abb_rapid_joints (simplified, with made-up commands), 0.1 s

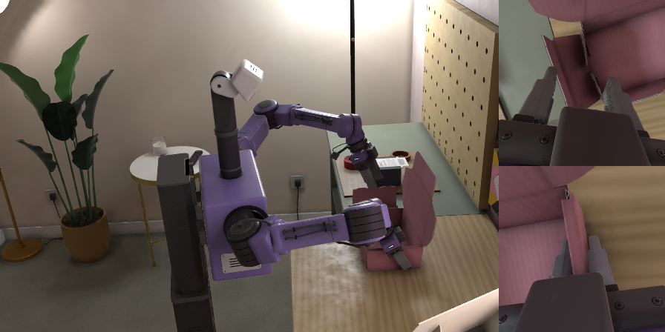R joints 109 25 58 108 -92 -73 117, 537 -71 23, 49 -4 -87, -11 -99 -1, 18. L joints 116 61 74 113 -62 -81 41, 531 201 170, 36 -20 -91, -56 -83 -4, 58. Torso joints 662. Base. Camera -8 -1486 1063, 7 90 -42, 99 -11 -8
T_ROB_R: MoveAbsJ [108.9,24.9,58.0,107.6,-92.3,-72.6,117.5], v10, fine, tool0;
T_ROB_R: g_MoveTo 18.2;
T_ROB_L: MoveAbsJ [115.6,60.6,74.2,112.7,-61.9,-81.3,40.9], v10, fine, tool0;
T_ROB_L: g_MoveTo 58.4;
Set_torso [661.8];
Set_base [0.0,0.0,0.0];

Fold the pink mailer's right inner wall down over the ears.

T_ROB_R: MoveAbsJ [108.5,23.7,56.9,107.5,-95.5,-73.1,120.0], v50, fine, tool0;
T_ROB_L: MoveAbsJ [117.1,67.1,72.0,116.0,-71.6,-74.8,63.5], v300, fine, tool0;
